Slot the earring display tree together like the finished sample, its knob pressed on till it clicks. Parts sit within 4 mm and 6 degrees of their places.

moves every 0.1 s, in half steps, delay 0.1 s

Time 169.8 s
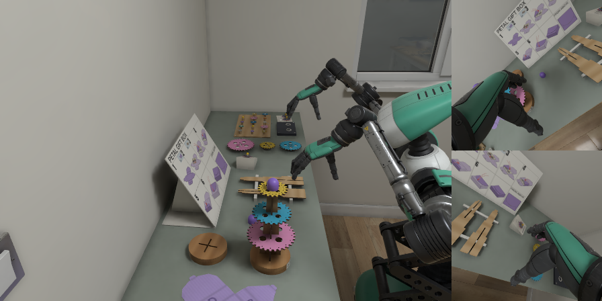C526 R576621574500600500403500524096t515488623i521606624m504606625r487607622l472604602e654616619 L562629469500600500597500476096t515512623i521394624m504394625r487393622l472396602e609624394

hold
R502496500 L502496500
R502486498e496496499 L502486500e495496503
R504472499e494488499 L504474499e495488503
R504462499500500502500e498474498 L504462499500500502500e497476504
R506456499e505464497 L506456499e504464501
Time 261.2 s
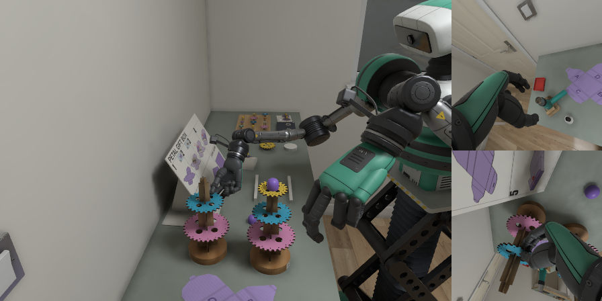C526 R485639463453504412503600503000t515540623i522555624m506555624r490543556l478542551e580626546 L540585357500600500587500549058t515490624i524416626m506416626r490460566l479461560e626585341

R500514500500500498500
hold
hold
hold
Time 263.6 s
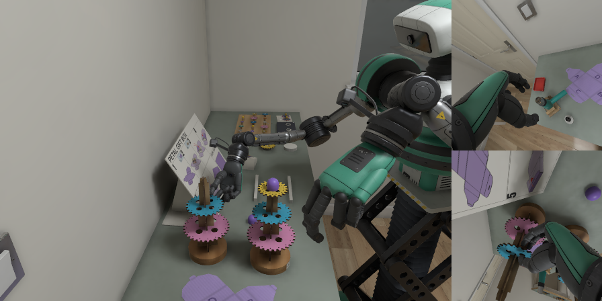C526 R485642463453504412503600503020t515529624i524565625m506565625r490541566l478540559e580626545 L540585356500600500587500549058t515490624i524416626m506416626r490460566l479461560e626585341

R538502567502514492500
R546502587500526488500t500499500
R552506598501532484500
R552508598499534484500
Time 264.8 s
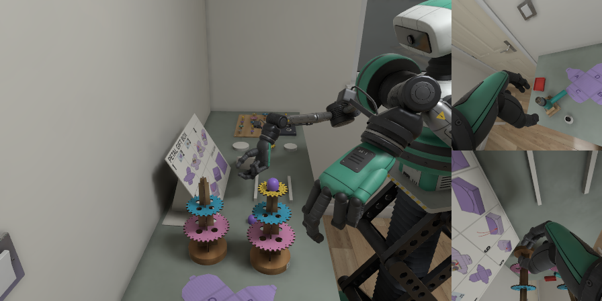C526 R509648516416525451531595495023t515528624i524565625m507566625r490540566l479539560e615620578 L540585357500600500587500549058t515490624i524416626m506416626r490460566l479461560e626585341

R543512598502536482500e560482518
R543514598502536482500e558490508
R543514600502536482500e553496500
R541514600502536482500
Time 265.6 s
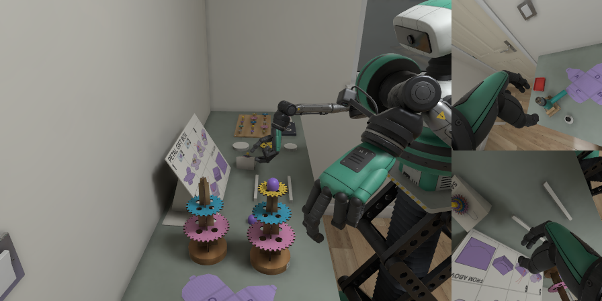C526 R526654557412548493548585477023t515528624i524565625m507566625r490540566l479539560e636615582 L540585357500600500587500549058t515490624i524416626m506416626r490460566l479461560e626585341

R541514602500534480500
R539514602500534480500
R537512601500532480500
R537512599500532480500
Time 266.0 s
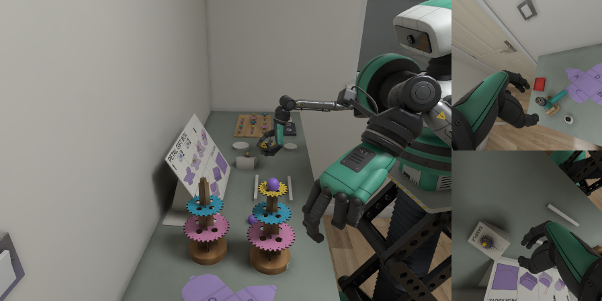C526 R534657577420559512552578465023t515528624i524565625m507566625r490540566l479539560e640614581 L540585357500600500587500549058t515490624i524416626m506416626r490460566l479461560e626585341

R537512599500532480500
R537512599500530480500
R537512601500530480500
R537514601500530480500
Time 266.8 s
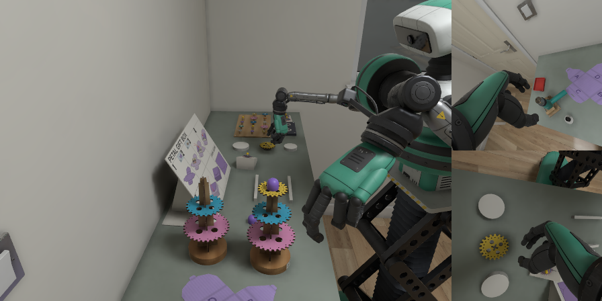C526 R550663618451578539553562442023t515528624i524565625m507566625r490540566l479539560e635609586 L540585357500600500587500549058t515490624i524416626m506416626r490460566l479461560e626585341

R509548528500518488500
R504540511501510494500
R500522500
R500508498
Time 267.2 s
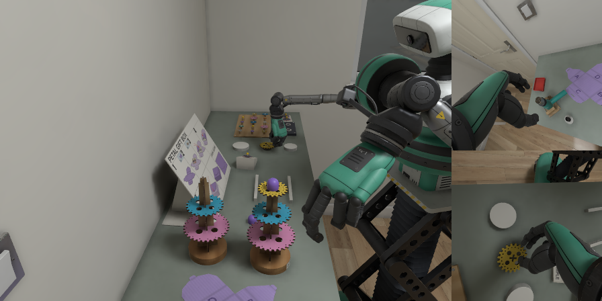C526 R553673626464582544550557435023t515528624i524565625m507566625r490540566l479539560e629607587 L540585357500600500587500549058t515490624i524416626m506416626r490460566l479461560e626585341

hold
hold
hold
R500510500
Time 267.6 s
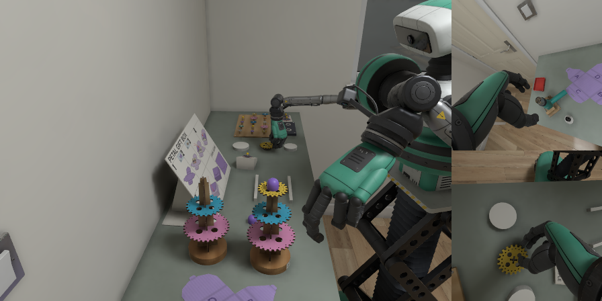C526 R553674626464582545549557435023t515528624i524565625m507566625r490540566l479539560e629607587 L540585357500600500587500549058t515490624i524416626m506416626r490460566l479461560e626585341

R500520502
R500528502
R497530504
R495524507
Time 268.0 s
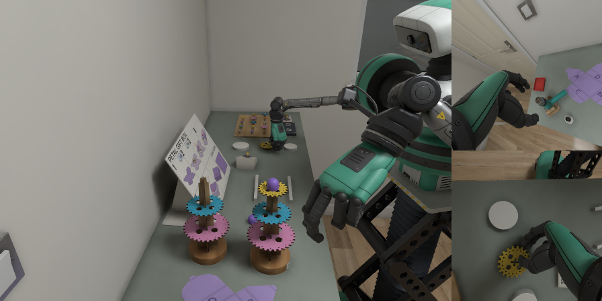C526 R553678626464582545549557435023t515528624i524565625m507566625r490540566l479539560e628608586 L540585357500600500587500549058t515490624i524416626m506416626r490460566l479461560e626585341

R492514511
R494506509
hold
R498500502
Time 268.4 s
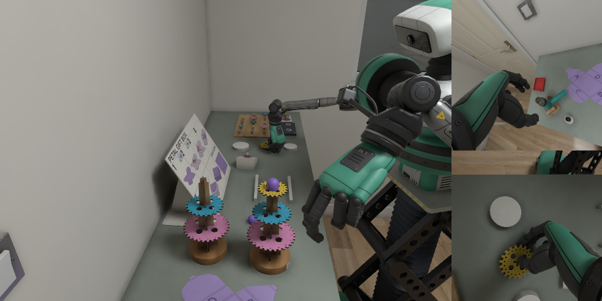C526 R551681628464582545550557435022t515528624i524565625m507565625r490540566l479539560e626609586 L540585357500600500587500549058t515490624i524416626m506416626r490460566l479461560e626585341

hold
Rt500504500i500496500m500495500
hold
Rt500504500i500496500m500495500
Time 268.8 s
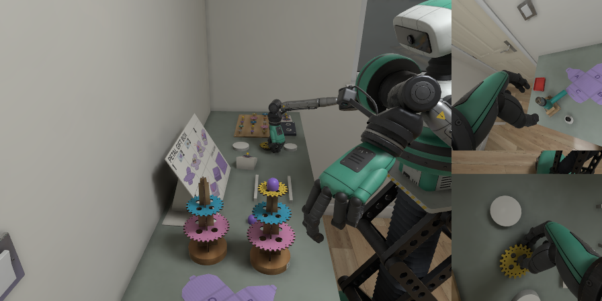C526 R551681628464582545549557435019t515530624i524564625m507563625r490540566l479539560e625608586 L540585357500600500587500549058t515490624i524416626m506416626r490460566l479461560e626585341

Rt500504500i500496500m500495500
Ri500496500m500495500
Rt500499500i500495500m500494500
Rt500503499i500499499m499498499
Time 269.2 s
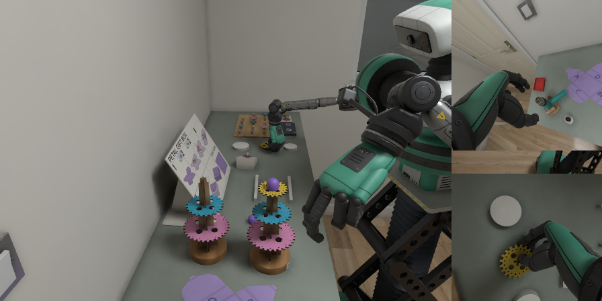C526 R551681628464582545549557435012t515532625i524560626m507558626r490540566l479539560e625608586 L540585357500600500587500549058t515490624i524416626m506416626r490460566l479461560e626585341

Rt501510497i499497499m499497498r500500498l500500498
Rt502518495i499496498m499496497r500500497
Rt502518494i499494498m500494497l501500497
R502500498505500503500i499492497m500492496r500500497
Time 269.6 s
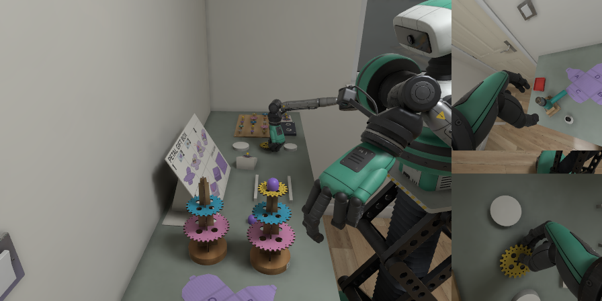C526 R551680628464582545549558435008t515535624i524559625m506557625r490540564l479539558e625608586 L540585357500600500587500549058t515490624i524416626m506416626r490460566l479461560e626585341

R505498497515500509500r500500497l501501497
R505498495521500516500t501513496
R505496495526500522500r500500497l500500498
R505496495530500524500r500500497l500500498
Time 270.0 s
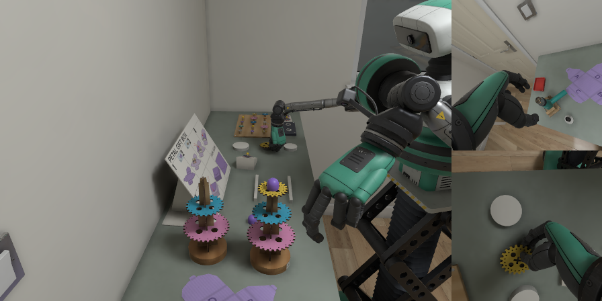C526 R551680628457573553544568442003t515538623i524556624m507555625r490540561l479540555e631609586 L540585357500600500587500549058t515490624i524416626m506416626r490460566l479461560e626585341

R505494497532500525500
R503492496532500525500m499493497r500501497l500501498
R503490496532500525500
R503488496530500522500
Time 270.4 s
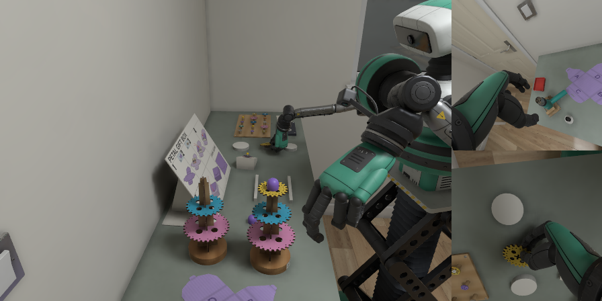C526 R552677628447552567531585458000t516539623i523555624m506553624r490541558l479540553e643612582 L540585357500600500587500549058t515490624i524416626m506416626r490460566l479461560e626585341

R501480496528500522500t501511496i499495499r499501499l500501499
R500480498521500516500
hold
Rt500512496m500495499r500501499l500501499
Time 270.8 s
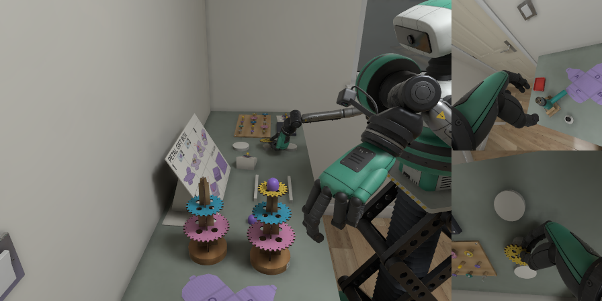C526 R552673627442533574519595474000t516539623i523554624m506553623r490542557l478541551e650615577 L540585357500600500587500549058t515490624i524416626m506416626r490460566l479461560e626585341

R500500500
hold
R500496500t500513495i499494498m499494497r500501500
R500478500500496500500
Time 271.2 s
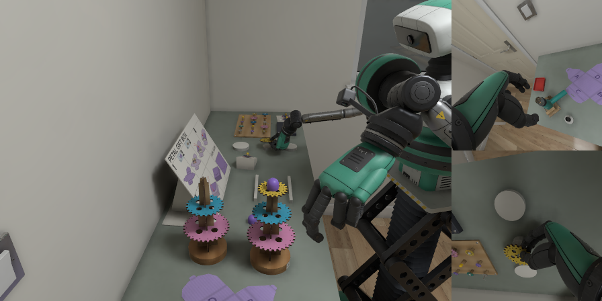C526 R552673628442532574519595474000t515539623i523554624m507553625r490542556l478542551e651616577 L540585357500600500587500549058t515490624i524416626m506416626r490460566l479461560e626585341

R497456495500492498500
R483446472502484498500
R466448446505476497500
R452460425505472497500
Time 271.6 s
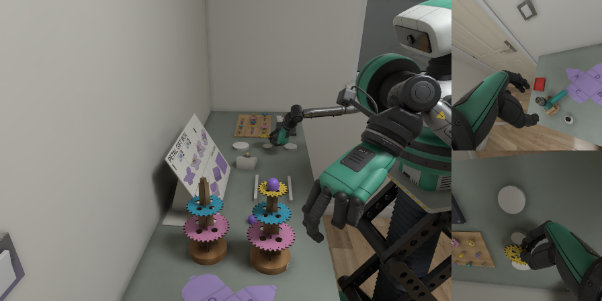C526 R550665624436532570522595476000t515539623i523554624m506553624r490543556l478542551e652613578 L540585357500600500587500549058t515490624i524416626m506416626r490460566l479461560e626585341

R446470414505472497500
R443476409504474499500
R443480409504476499500
R443480409506476499500e455488522
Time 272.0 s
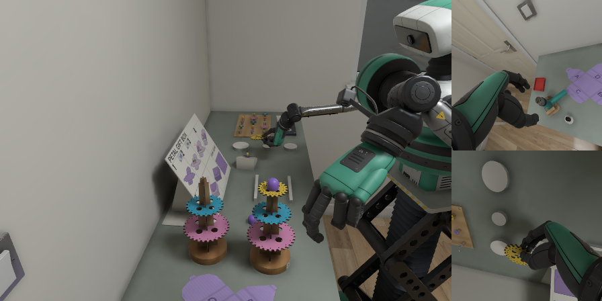C526 R539659606425531558527595484000t515539623i523554624m506553624r490543556l478542551e649612580 L540585357500600500587500549058t515490624i524416626m506416626r490460566l479461560e626585341

R443480409507476497500
R443478407504474499500
R445476407502474498500
R449474408503474496500
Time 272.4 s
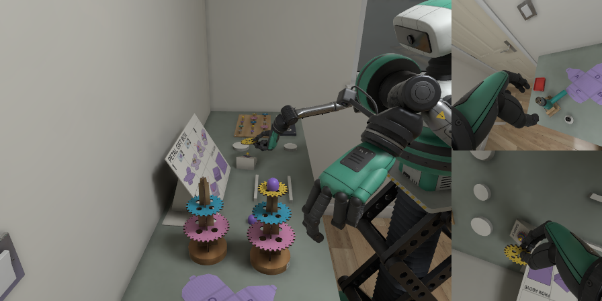C526 R527655587416530546530595493000t515539623i523554624m506553624r490543556l478542551e639609585 L540585357500600500587500549058t515490624i524416626m506416626r490460566l479461560e626585341

R449472408503472496500
R451470407503470496500
R453468407501468494500e428466514
R457464408501466494500
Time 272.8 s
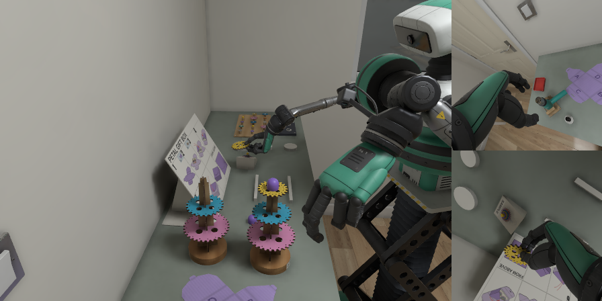C526 R517649568410531530533594501000t515539623i523554624m506553624r490543556l478542551e625605588 L540585357500600500587500549058t515490624i524416626m506416626r490460566l479461560e626585341

R460462406501466494500
R464458405499464494500
R466454405500462492500
R468452408500460492500
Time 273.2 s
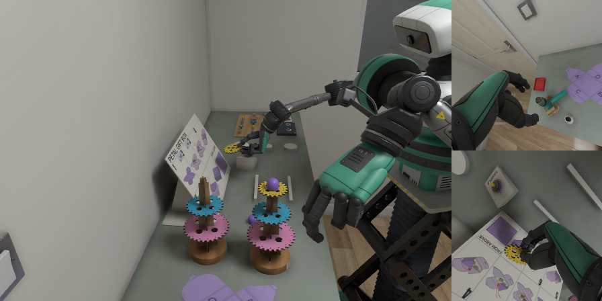C526 R509642548407535508536593510000t515539623i523554624m506553624r490543556l478542551e612602588 L540585357500600500587500549058t515490624i524416626m506416626r490460566l479461560e626585341

R468452408500460492500
R468452406500462492500
R468452406498462489500
R468452406498462489500
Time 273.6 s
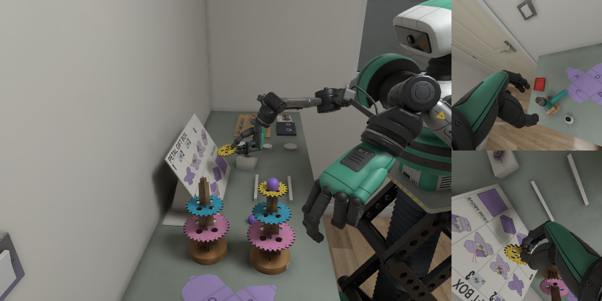C526 R503633528410541484538590520000t515539623i523554624m506553624r490543556l478542551e600608581 L540585357500600500587500549058t515490624i524416626m506416626r490460566l479461560e626585341

R468452406500462490500
R466454405500462490500
R466454405500462492500
R464456405500462492500
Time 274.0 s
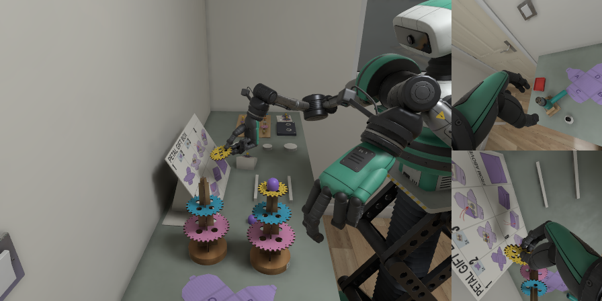C526 R497624509421547461538588530000t515539623i523554624m506553624r490543556l478542551e585611570 L540585357500600500587500549058t515490624i524416626m506416626r490460566l479461560e626585341

R464456403500462490500
R464456403500464490500
R464458403500464490500
R464460403500464490500e440464411
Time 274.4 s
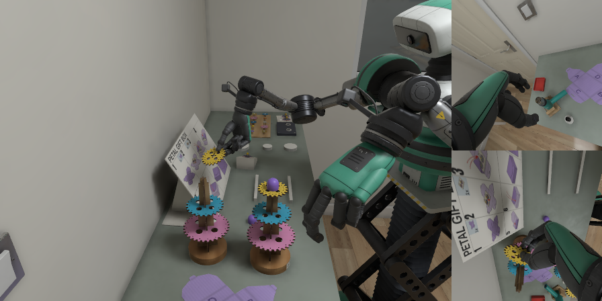C526 R491615488437552443534585540000t515539623i523554624m506553624r490543556l478542551e570607555 L540585357500600500587500549058t515490624i524416626m506416626r490460566l479461560e626585341

R462460403500462490500
R462462405500462490500t499513495m500495498
R463468409500464490500
R470486425500464492500
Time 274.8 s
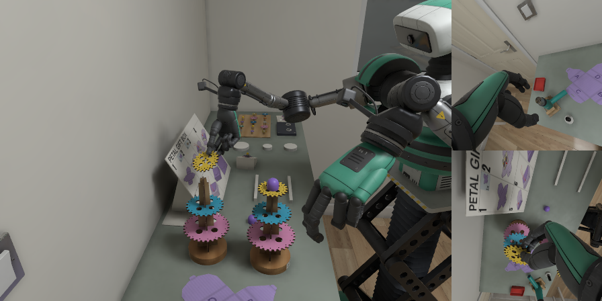C526 R484608468459557429529582549000t515539623i523554624m506553625r490543556l478542551e558598536 L540585357500600500587500549058t515490624i524416626m506416626r490460566l479461560e626584341

R477506444499468494500
R487526473501478496500
R494530491500490498500
R500522502
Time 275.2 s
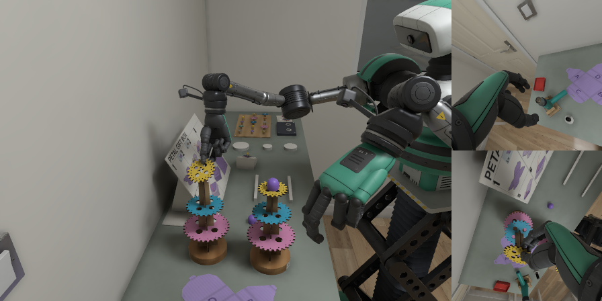C526 R481610458476559423523581554000t515539623i523554624m507553625r490543556l478542551e554589523 L540585356500600500587500549058t515490624i524416626m506416626r490460566l479461560e626584341

hold
R500502502
hold
R500500500
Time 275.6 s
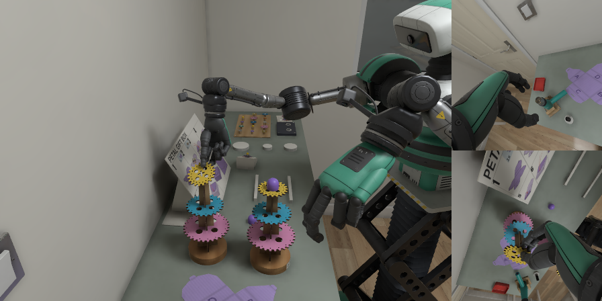C526 R481612458476558423523581554000t515539623i523554624m507553625r490543556l478542551e555590523 L540585357500600500587500549058t515490624i524416626m506416626r490460566l479461560e626584341

R500502500498500498500
R500510502494502491500
R498516502492504488500
R500514502e499498504
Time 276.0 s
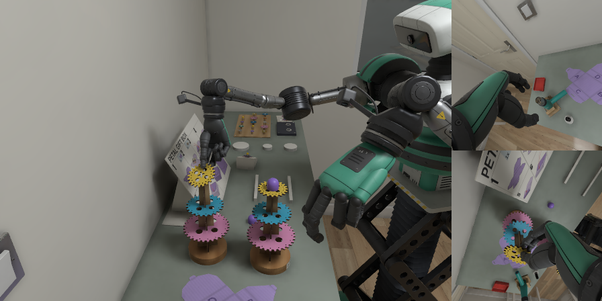C526 R481613458478557421526581552000t515539623i523554624m507553625r490543556l478542551e555590523 L540585357500600500587500549058t515490624i524416626m506416626r490460566l479461560e626584341

R500508502e498496508
R502502502
hold
hold
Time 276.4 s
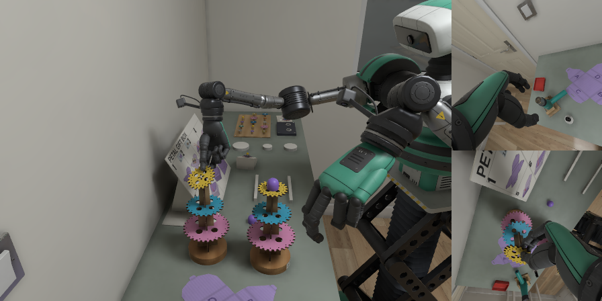C526 R481614458478557421528581551000t515539623i523554624m507553625r490543556l478542551e555590523 L540585356500600500587500549058t515490624i524416626m506416626r490460566l479461560e626585341

hold
R503498505500500498500t500513495m499494497
R507498507503500496500
R507498507
R505498503
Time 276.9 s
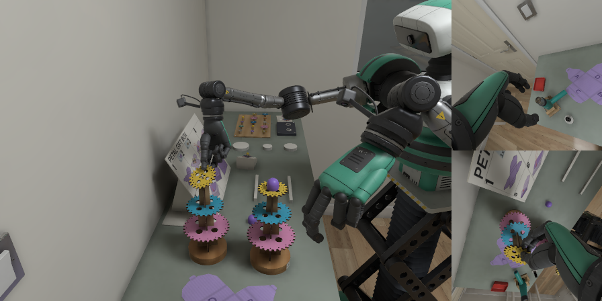C526 R482614459479558421529580552000t515539623i523554624m506553625r490543556l478542551e555590524 L540585357500600500587500549058t515490624i524416626m506416626r490460566l479461560e626585341

R504500503
R500500502
R500500502
R502500500
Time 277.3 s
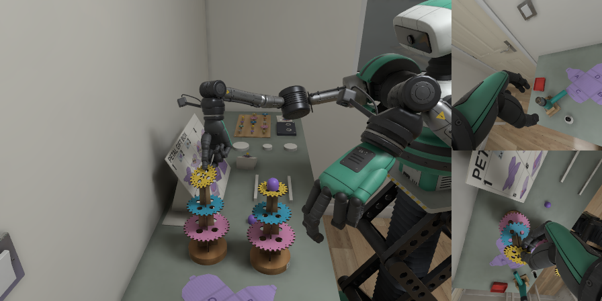C526 R482614460479558422529580552000t515539623i523554624m506553625r490543556l478542551e555590525 L540585357500600500587500549058t515490624i524416626m506416626r490460566l479461560e626585341

R502502500
hold
R500502500
hold
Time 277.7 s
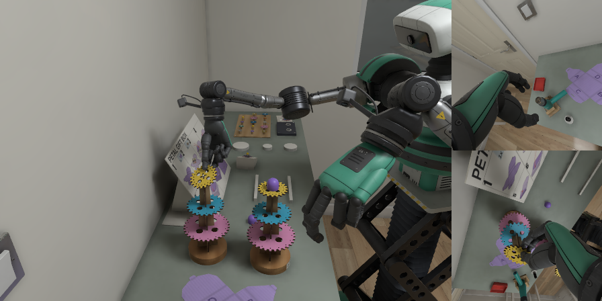C526 R482615460479558422529580552000t515539623i523554624m506553625r490543556l478542551e555591525 L540585357500600500587500549058t515490624i524416626m506416626r490460566l479461560e626585341

hold
hold
R502506502488500508500
R503512505478500516500
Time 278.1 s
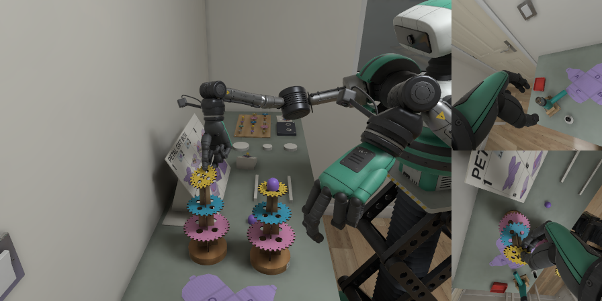C526 R482615460479558421529581551000t515539623i523554624m506553625r490543556l478542551e555591525 L540585356500600500587500549058t515490624i524416626m506416626r490460566l479461560e626585341

R503518507471500521500
R503514505471500521500
R502514502473498521500
R500514502476498520500
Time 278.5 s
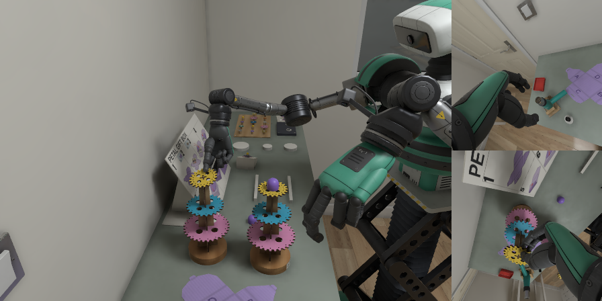C526 R482617460472539412517592535000t515539623i523554624m506553625r490543556l478542551e559601534 L540585357500600500587500549058t515490624i524416626m506416626r490460566l479461560e626585341

R500514500478502518500
R504516501478504516500
R504514501483504513500
R502514502488500508500
